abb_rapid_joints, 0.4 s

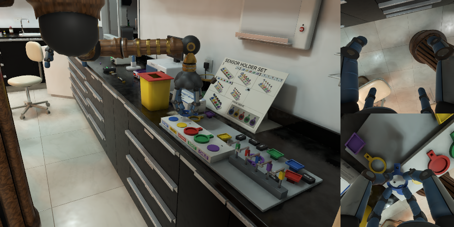R joints -46 76 91 110 103 94 -33, 637 -312 90, 0 -1 -100, -86 51 -1, 43, tips 0 -29 179, 33 0 178, 0 34 178, -33 0 178. L joints 66 106 -85 131 -75 83 -25, 508 267 263, 0 0 -100, 0 -100 0, 195, tips 0 110 179, 110 0 179, 0 -110 179, -110 0 179. Torso joints 363. Base. Camera -336 -696 506, 83 40 -39, 45 -89 4
T_ROB_R: MoveAbsJ [-45.6,76.3,90.6,109.9,103.4,93.7,-32.9], vmax, fine, tool0;
T_ROB_R: g_MoveTo 42.9;
T_ROB_R: Set_thumb [0.0,-28.7,178.5];
T_ROB_R: Set_index [32.9,-0.2,178.2];
T_ROB_R: Set_middle [0.0,33.8,178.4];
T_ROB_R: Set_ring [-33.3,-0.4,178.1];
T_ROB_L: MoveAbsJ [66.5,105.7,-85.0,131.2,-75.1,83.5,-25.4], vmax, fine, tool0;
T_ROB_L: g_MoveTo 195.4;
T_ROB_L: Set_thumb [0.0,109.8,178.8];
T_ROB_L: Set_index [109.8,0.0,178.8];
T_ROB_L: Set_middle [0.0,-109.8,178.8];
T_ROB_L: Set_ring [-109.8,0.0,178.8];
Set_torso [363.4];
Set_base [0.0,0.0,0.0];

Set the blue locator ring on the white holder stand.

T_ROB_R: MoveAbsJ [-51.9,73.0,89.0,114.8,105.2,97.8,-67.4], vmax, fine, tool0;
T_ROB_R: g_MoveTo 28.1;
T_ROB_R: Set_thumb [0.0,-17.1,172.9];
T_ROB_R: Set_index [15.9,0.2,170.5];
T_ROB_R: Set_middle [-0.1,16.6,170.5];
T_ROB_R: Set_ring [-16.2,-0.1,170.4];
Set_base [0.0,0.2,0.0];
